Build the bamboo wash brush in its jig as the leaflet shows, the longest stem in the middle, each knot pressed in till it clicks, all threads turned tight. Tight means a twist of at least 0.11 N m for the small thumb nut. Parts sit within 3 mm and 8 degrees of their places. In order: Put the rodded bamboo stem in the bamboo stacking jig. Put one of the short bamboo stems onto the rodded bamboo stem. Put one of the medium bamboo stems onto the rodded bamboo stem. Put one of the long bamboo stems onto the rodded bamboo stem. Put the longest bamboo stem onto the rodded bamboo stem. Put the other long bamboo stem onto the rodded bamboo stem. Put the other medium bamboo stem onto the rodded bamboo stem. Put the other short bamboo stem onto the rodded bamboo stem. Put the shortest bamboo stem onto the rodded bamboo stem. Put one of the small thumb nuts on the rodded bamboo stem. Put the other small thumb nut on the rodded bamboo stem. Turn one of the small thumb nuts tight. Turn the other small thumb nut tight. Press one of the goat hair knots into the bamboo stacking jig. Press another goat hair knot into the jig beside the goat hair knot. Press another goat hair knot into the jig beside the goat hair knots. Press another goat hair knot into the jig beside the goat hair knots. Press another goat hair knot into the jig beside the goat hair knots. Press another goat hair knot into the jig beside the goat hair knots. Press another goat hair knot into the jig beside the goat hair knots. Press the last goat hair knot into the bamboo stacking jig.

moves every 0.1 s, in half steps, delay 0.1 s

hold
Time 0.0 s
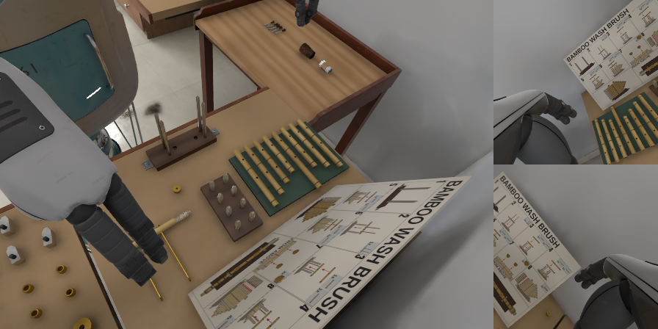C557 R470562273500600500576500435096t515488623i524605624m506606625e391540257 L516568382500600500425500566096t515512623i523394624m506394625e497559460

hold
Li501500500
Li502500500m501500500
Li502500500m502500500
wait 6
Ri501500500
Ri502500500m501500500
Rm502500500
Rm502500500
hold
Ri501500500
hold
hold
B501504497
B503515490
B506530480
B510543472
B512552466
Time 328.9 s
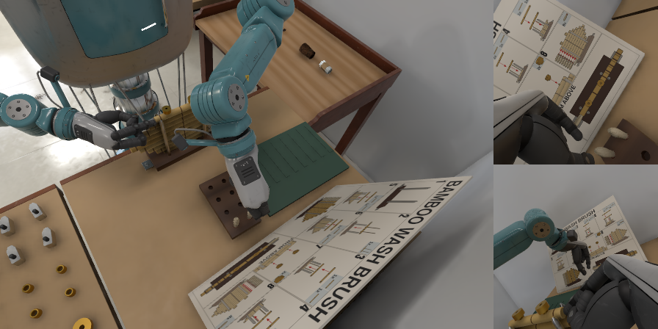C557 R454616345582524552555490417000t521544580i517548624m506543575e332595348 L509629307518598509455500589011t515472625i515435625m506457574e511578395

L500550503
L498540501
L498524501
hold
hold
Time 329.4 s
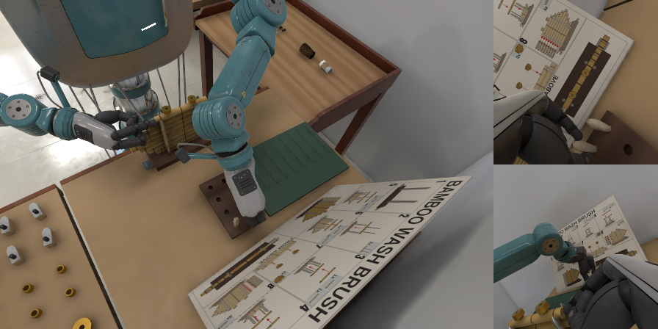C557 R454616345582524552555490417000t521544580i517548624m506543575e332595348 L509638308518598509455500589011t515472625i515435625m506457574e508581395

Ri502489495 Lt500496500i500503500
Lt500494500i500505500
Lt500494500i500505500
Ri502487495 Lt500494500i500505500
Ri502489495 Lt500494500i500505500
Ri501487495 Lt501496499i501503499
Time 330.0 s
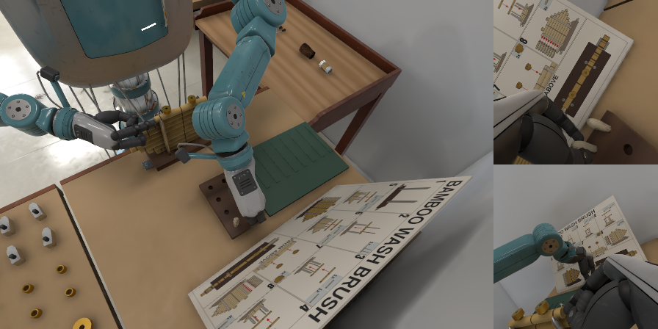C557 R454616345582524552555490417000t521544580i521548625m506543575e332595348 L509638308518598509455500589002t515465625i515440626m506457574e508581395

Lt501491496i501509496m500500498
Lt502485494i503515494m500500497
Lt502483494i503516494m500500497
Lm500500497
Lt502484494m500500497
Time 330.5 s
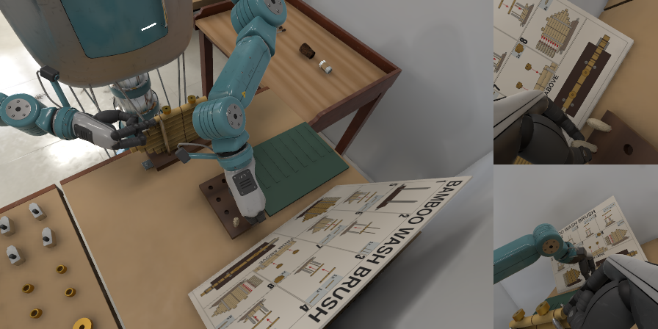C557 R455616345582524552555490417000t521544580i517548625m506543575e332595348 L509638308518598509455500589000t515464624i516442625m506456571e508581395

Lm500500497
Lm500500497
hold
Ri502488495 Lm500500497
L498498501
Lm500500497
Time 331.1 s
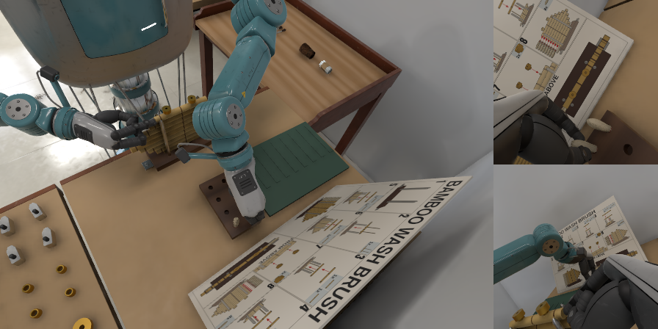C557 R455616345582524552555490417000t521544580i517548624m506543575e332595348 L509638308518598509455500589000t515463624i516441625m506456565e508581395

hold
hold
L498484501m500499499
L498466501
L500448500
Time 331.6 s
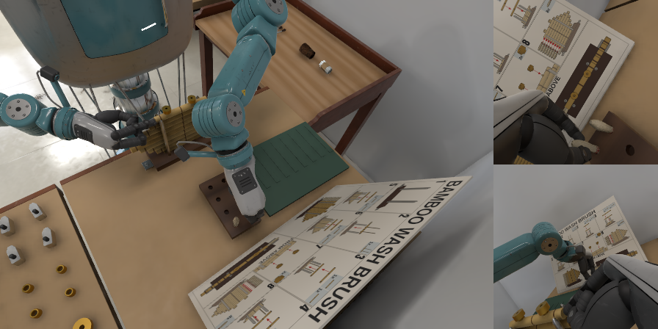C557 R455616345582524552555490417000t521544580i517548624m506543575e332595348 L509635308518598509455500589000t515463624i516441625m507455563e509580396

Ri502489495 L499440508498500504500e527478502
L496442535492496519500e550494537
L498452567485492536500
Ri502488495 L498470594479490548500
Ri503487494 L496484605474490555500
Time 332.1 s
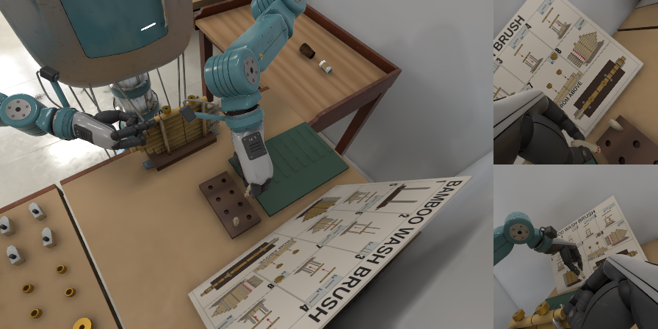C557 R454616345582524552555490417000t521544580i517548625m506543575e332595348 L508622319496600498451500587000t515463624i516441625m507455563e522582411

L494492609473490558500
R496502505i502487495 L493492610473490560500
Ri503487494 L493494610473488560500
L491494612473488560500e515490666
Ri499488495 L491494612472490559500t503484494
